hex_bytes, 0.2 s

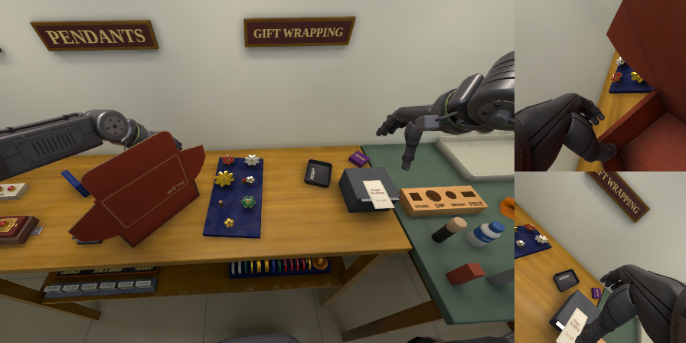R 275 308 330, 0 100 0, -9 0 100, 81, tips 13 -10 103, 18 89 104, 3 90 105, -11 90 102, -24 88 86. L -258 477 457, 0 100 0, -67 0 -74, 40, tips 13 -13 104, 18 -66 106, 3 -66 105, -10 -66 102, -23 -68 92. Base. Camera 565, 0 76 65, 100 0 0

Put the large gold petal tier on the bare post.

8008008008008008000008008008008008008008008008008008008008008008007FE7FD87E8008008007F8800800800800800800800800800800800800800800800800800800
